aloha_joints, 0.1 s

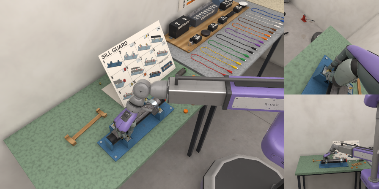R joints -34 87 184 32 -66 -61, 592 484 80, 0 0 -100, 6 100 0, 0, tips 14 38 122, 17 58 122, 7 35 81, -9 31 75, -17 32 65. Torso joints 668. Base. Camera 198 811 929, 45 -48 -75, -75 -66 -2
[-0.592, 1.516, 0.184, 0.557, -1.150, -1.058, 0.00, 0.014, 0.038, 0.122, 0.017, 0.058, 0.122, 0.007, 0.035, 0.081, -0.009, 0.031, 0.075, -0.017, 0.032, 0.065, 0.668, 0.000, 0.000, 0.000]

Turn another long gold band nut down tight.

[-0.591, 1.516, 0.184, 0.557, -1.150, -1.058, 0.00, 0.016, 0.036, 0.121, 0.016, 0.062, 0.122, 0.007, 0.035, 0.080, -0.009, 0.031, 0.075, -0.017, 0.032, 0.065, 0.668, 0.000, 0.000, 0.000]
